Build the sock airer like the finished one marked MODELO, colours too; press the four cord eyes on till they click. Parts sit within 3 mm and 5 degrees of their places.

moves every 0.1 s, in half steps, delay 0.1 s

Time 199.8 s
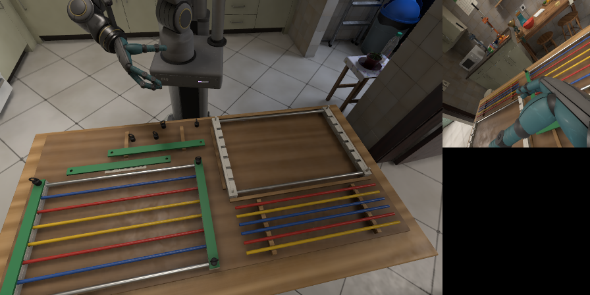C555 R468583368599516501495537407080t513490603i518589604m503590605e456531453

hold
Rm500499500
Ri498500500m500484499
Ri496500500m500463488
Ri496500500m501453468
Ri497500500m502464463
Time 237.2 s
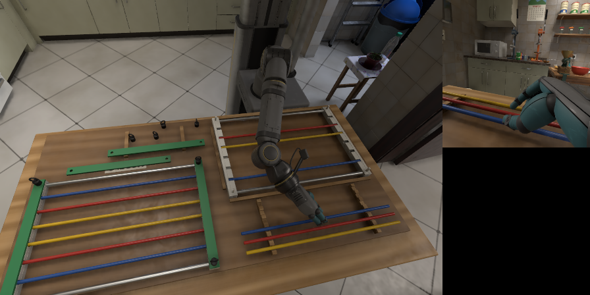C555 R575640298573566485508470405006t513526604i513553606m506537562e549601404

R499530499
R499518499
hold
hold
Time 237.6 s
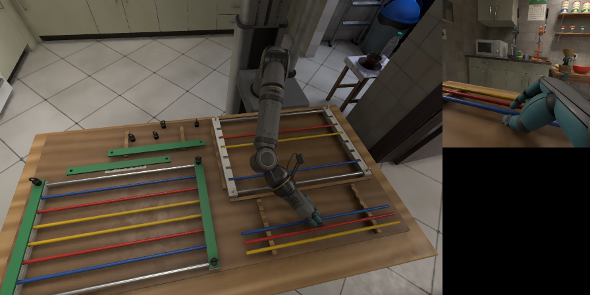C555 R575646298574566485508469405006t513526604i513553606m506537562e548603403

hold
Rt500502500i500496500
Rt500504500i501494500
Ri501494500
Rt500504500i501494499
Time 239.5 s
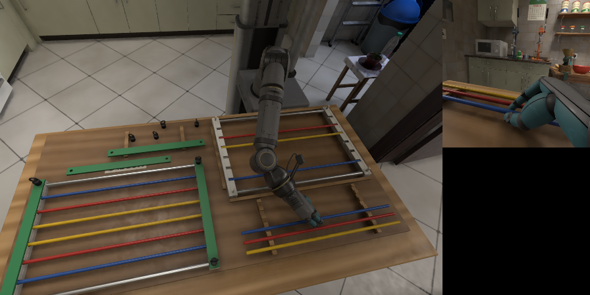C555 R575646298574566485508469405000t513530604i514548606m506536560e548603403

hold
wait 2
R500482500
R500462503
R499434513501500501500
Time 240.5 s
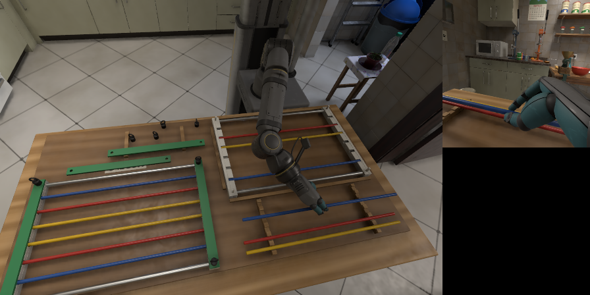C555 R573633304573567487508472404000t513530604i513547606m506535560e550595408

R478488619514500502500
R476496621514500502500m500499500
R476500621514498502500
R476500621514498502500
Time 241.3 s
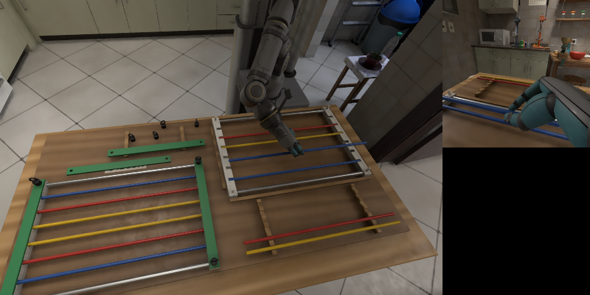C555 R566630345571570497508487401000t513530604i513547606m506534560e554572437

R475500619514498502500
R478500619513498501500
R476502618513498501500
R476512615514498502500
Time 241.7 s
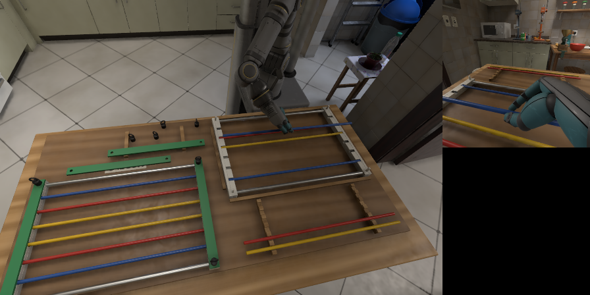C555 R562630366571571502508495401000t513530604i513547606m506534560e559568451

R477526605514498502500
R485542574511498503500
R491550541
R496540516506498500500
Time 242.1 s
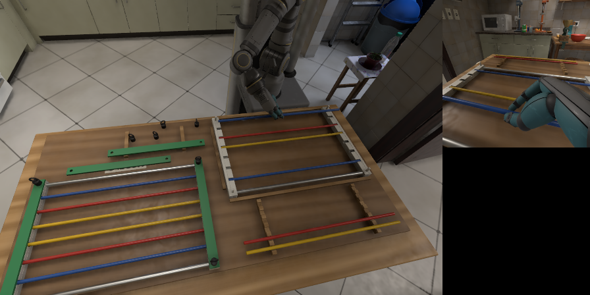C555 R559635383570571507509501400000t513530604i513547606m506534560e564568460

hold
hold
R500502497501500501500
R500500497
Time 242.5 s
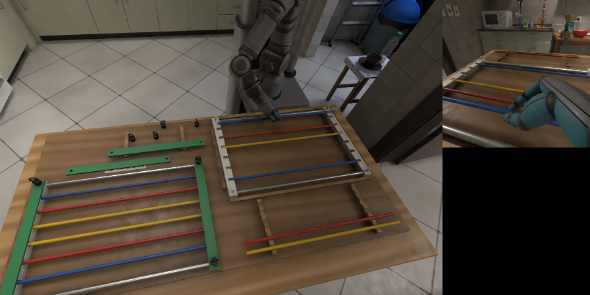C555 R558639384570571509509503400000t513530604i513547606m506534560e563568459

hold
R500502500
R501512496500500497500
R503522494501500496500
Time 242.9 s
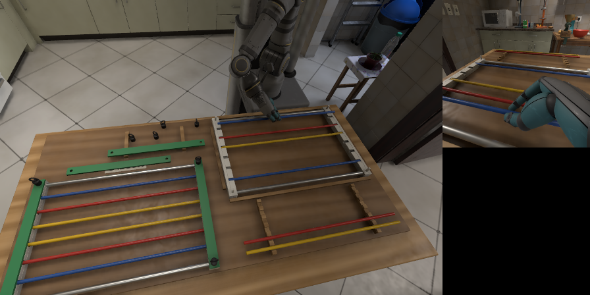C555 R558639384569571509509503400000t513530604i513547606m506534560e563568459

R504526493501500496500
R501522496
R500516497
R496510499
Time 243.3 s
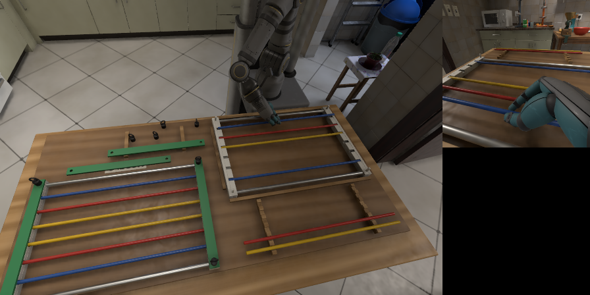C555 R559643383571570509509504401000t513530604i513547606m506534560e561568456

R494506497
R494504497
R496506499499502501500
R499510499
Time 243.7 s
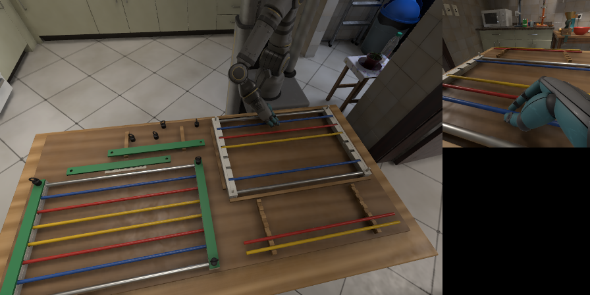C555 R558645383571570509509504400000t513530604i513547606m506534560e560568455

R500508500500500503500
hold
hold
hold
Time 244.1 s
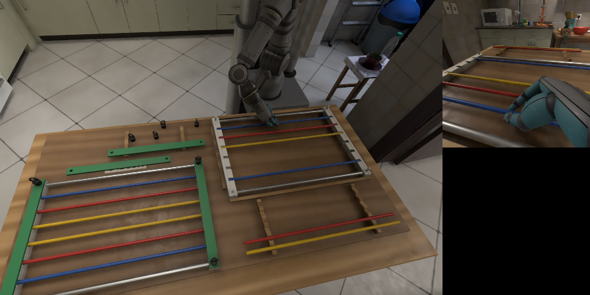C555 R558646383570571509509504400000t513530604i513547606m506534560e560568454

hold
R500502497
hold
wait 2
R500502497t500501500i500499500
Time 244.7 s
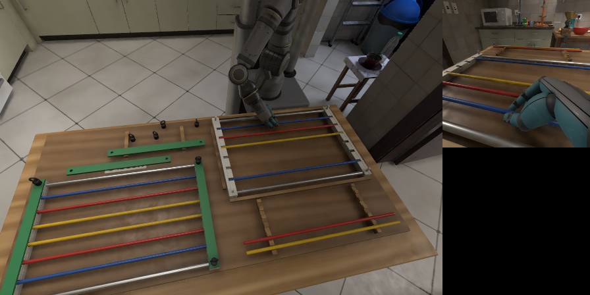C555 R558646383570571509509504400000t513530604i513547606m506534560e560568454

Rt500501500i500501500
Rt500499500
Rt500498500i500502500
R500498500t500498500i500503500
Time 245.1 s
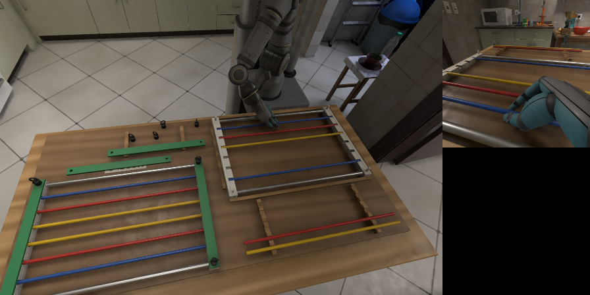C555 R558646383570571509509504400000t513529605i513548606m506534560e560568454

R500494500t500497500i499503500
R500480500i499505500m500501501
R499460499t500499500
R500436497i500502500
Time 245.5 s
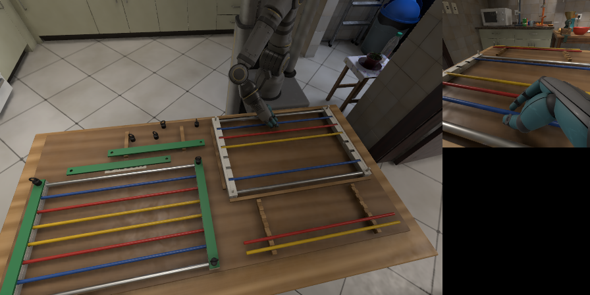C555 R558645383570571509509504400004t513526605i513551606m506534560e560568455

R501420499m500501501
R501418499
R500426500m499501501
R500450500
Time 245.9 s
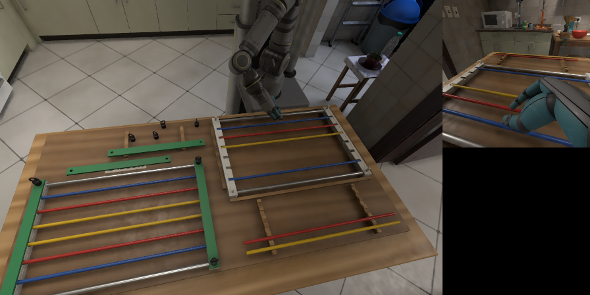C555 R558633383570571509509504400006t513526605i513553606m506535562e564568461

Rm500501500
Rm500501500
hold
hold
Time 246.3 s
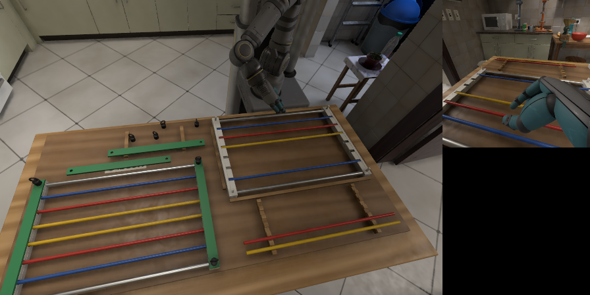C555 R558627383570571509509504400006t513526605i513553606m505536562e566568463

B500496500
B500486500
B500472500
B500458500
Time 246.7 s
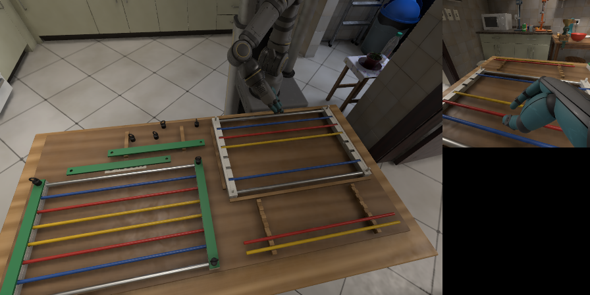C555 R555627382570571509509504400006t513526605i513553606m505537562e563568462

B500448500
B500442499
B500440499
B500443500
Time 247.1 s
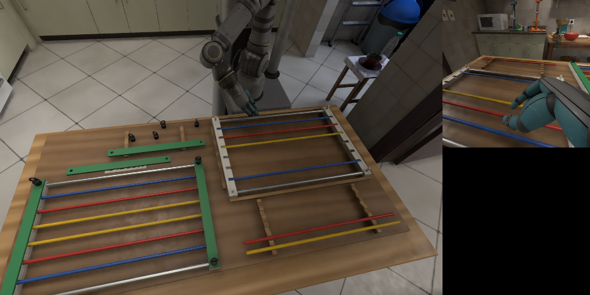C555 R532627378570571509509504400006t513526605i513553606m505537562e543568458

B500449500
B500460500
B500473500
B500488500
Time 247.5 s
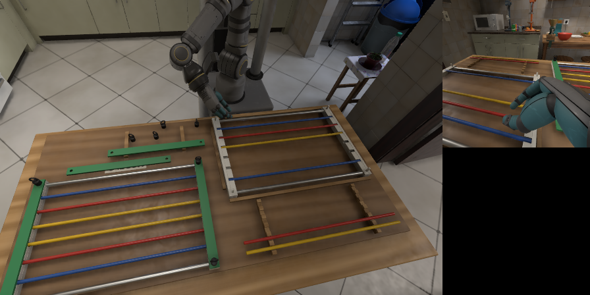C555 R512627374570571509509504400006t513526605i513553606m505537562e522568454

hold
hold
hold
hold
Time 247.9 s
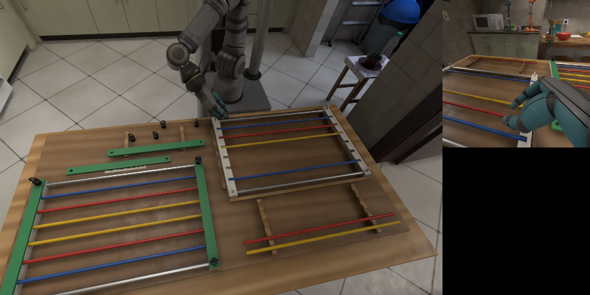C555 R511627374570571509509504400006t513526605i513553606m505537562e519568454

R512500484
R527502465
R547504439497500500500
R560504422496500499500
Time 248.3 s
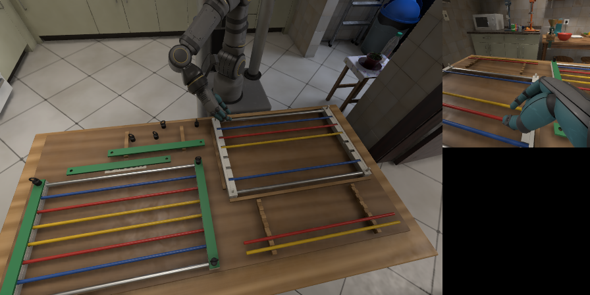C555 R514627371570571509509504400006t513526605i513553606m505537562e519568453

R571506410493500499500
R577506405491500497500
R581506400491502497500
R582506399490502499500
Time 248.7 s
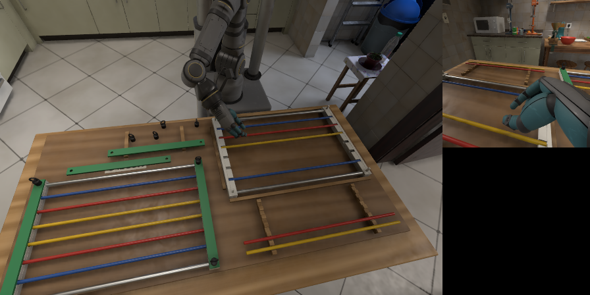C555 R526628355570571507510500400006t513526605i513553606m505537562e516568446

R582504399490502499500
R582504399490502499500
R581504400490502496500
R581506400489500497500
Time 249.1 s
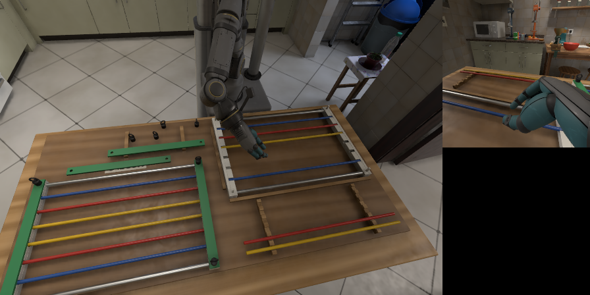C555 R540629338571571503509495401006t513526605i513553606m505537562e513569435

R581506397489500497500
R581506397490502499500
R581506397491502497500
R579506399491502497500
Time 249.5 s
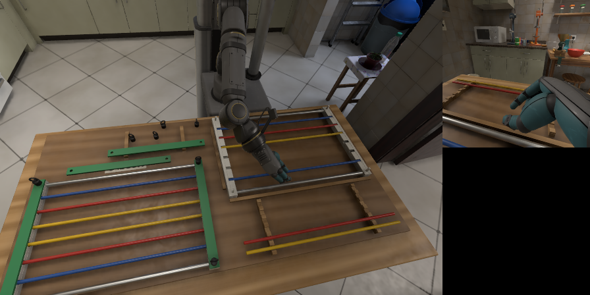C555 R554630320572570499509489401006t513526605i513553606m505537562e513574421

R581506400489502497500
R581506400489502497500
R578516403490502499500
R570530412490502499500
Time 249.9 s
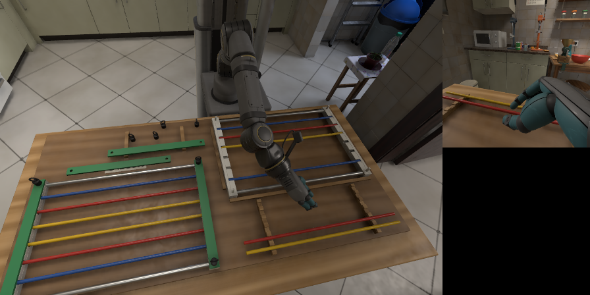C555 R568631303572569495509484402006t513526605i513553606m505537562e516584407

R549546436
R526552464493502499500
R509540484
hold
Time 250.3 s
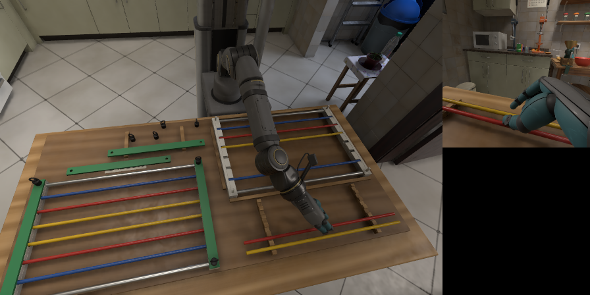C555 R576638292573568492508480402006t513526605i513553606m505537562e521596396

hold
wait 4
R499498501
hold
hold
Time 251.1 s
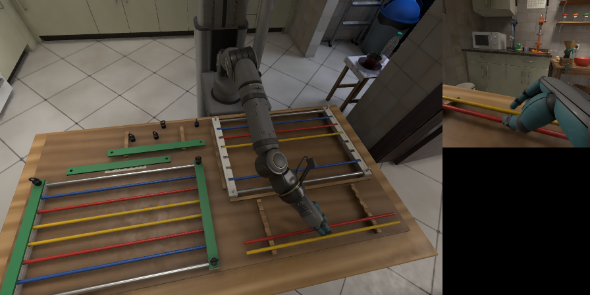C555 R576640292573568491508479402006t513526605i513553606m505537562e521597395

hold
R500514500500498500500
R499528499
R499534499
R497528500
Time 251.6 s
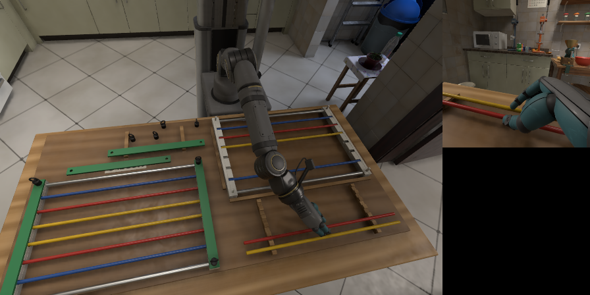C555 R576643292573568492509479403006t513526605i513553606m505537562e520598395

R499518501
hold
hold
hold
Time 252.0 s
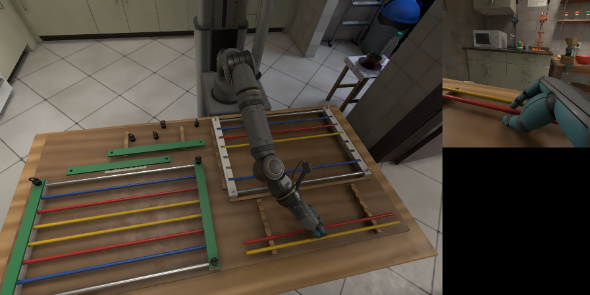C555 R576646292573568492509479403006t513526605i513553606m505537562e519599394

Rt500503500i501495500
Rt500505500i501493500
Rt500505500i501493500
Rt500505500i500495499
Rt500505500i500498499
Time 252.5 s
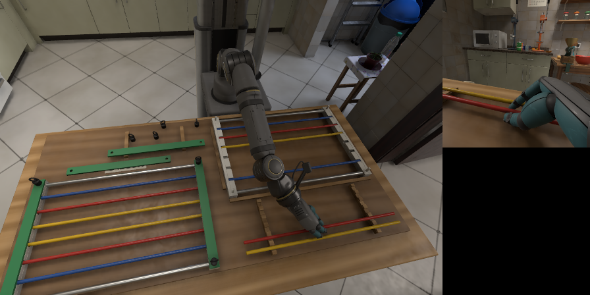C555 R576646292573568492508479403000t513530605i514549607m505537562e519599394

Rt500502500i500497499
Rt500502499i501493498m500500499
Rm500500498
hold
Rm500500498
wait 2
Ri500496499m500499500
hold
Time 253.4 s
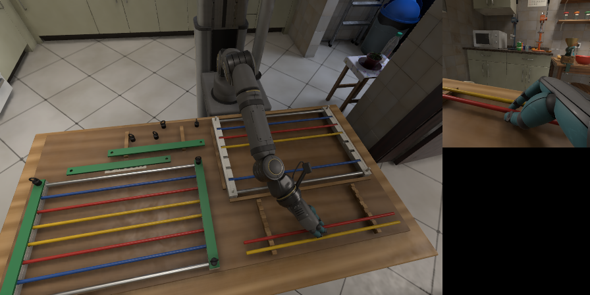C555 R576646292573568492509479403000t513531605i513548606m505537560e519600394

Ri501496499
Rm500499500
hold
Ri500497499
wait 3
R500482500
R499462501
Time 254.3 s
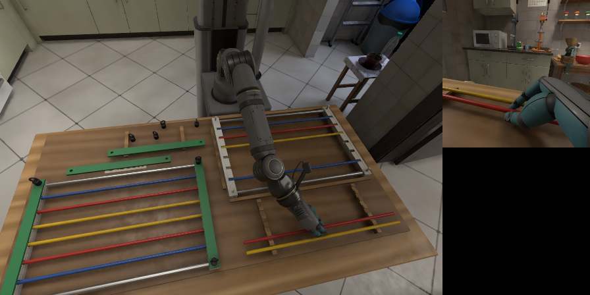C555 R576646292573568492509479403000t513531604i513549606m505535560e519599394

R497438511501500499500
R494426527503500500500m500499500
R487436557504500501500
R480456585504500501500
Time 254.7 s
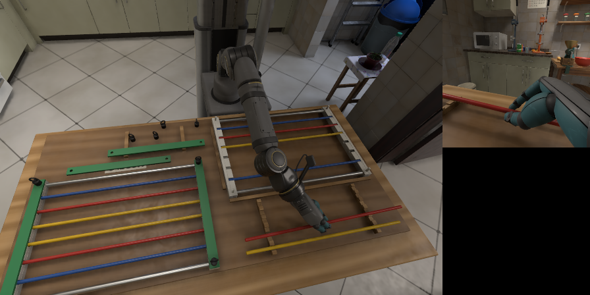C555 R576638294573568492509480402000t513531605i513548606m505535560e520595397

R476478607507500504500m500499500
R476492615509498505500
R476498618510498504500
R475502617509498503500
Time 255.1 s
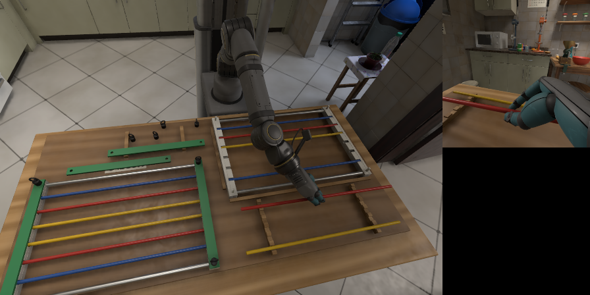C555 R572632310572570494509483402000t513531605i513548606m505534560e516581410

R475502617506500500500
R476504618504500498500
R476510615504500498500
R479518604506498500500
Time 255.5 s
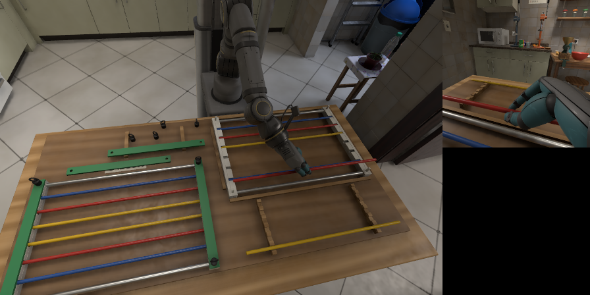C555 R568632330571570497508486401000t513531605i513548606m505534560e515572427

R484534575
R490544543504498501500
R495538517
hold
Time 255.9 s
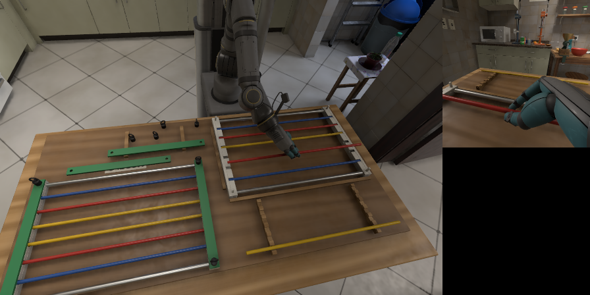C555 R566637345572570498509489401000t513531605i513548606m505534560e517569437

hold
hold
hold
R500506497501500499500
